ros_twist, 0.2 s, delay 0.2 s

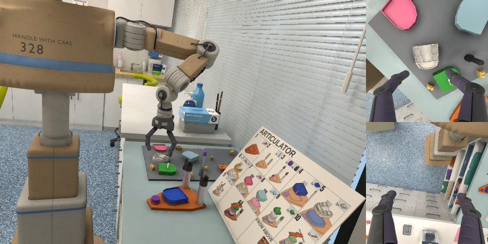R 285 -196 424, 0 0 -100, 0 100 0, 126, tips 0 -74 146, 0 74 147. L 168 399 64, 0 0 -100, 64 77 0, 77, tips 0 47 146, 0 -46 147. Base. Camera 1106 102 509, -88 36 -30, 33 93 15

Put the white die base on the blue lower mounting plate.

right_twist: {linear: {x: 0.004, y: -0.002, z: -0.001}, angular: {x: 0.00, y: 0.00, z: 0.00}}
right_gripper: {position: 0.126}
right_thumb: {thumb_x: 0.000, thumb_y: 0.000, thumb_z: 0.000}
right_index: {index_x: 0.000, index_y: 0.000, index_z: 0.000}
left_twist: {linear: {x: -0.011, y: 0.009, z: -0.013}, angular: {x: 0.00, y: 0.00, z: 0.04}}
left_gripper: {position: 0.077}
left_thumb: {thumb_x: 0.000, thumb_y: 0.000, thumb_z: 0.000}
left_index: {index_x: 0.000, index_y: 0.000, index_z: 0.000}
cmd_vel: {linear: {x: 0.000, y: 0.000}, angular: {z: 0.00}}
